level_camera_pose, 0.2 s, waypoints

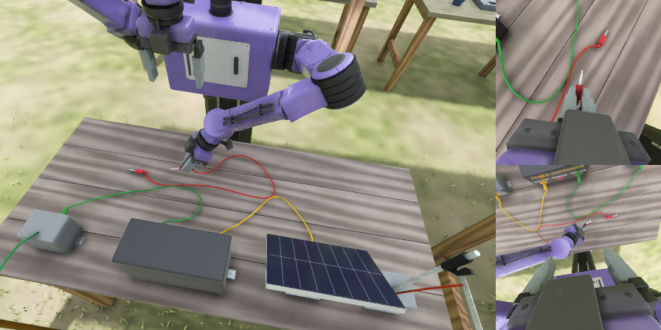R -134 350 492, 0 100 0, -99 0 16, 94. L -158 701 508, -54 84 -10, -20 0 98, 12. Base. Camera 772, 5 80 60, 100 -6 0
R467588373500600500401500516094 L461675377446584490480500598012 B500500500

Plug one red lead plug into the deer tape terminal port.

L476675372448584482468500595000
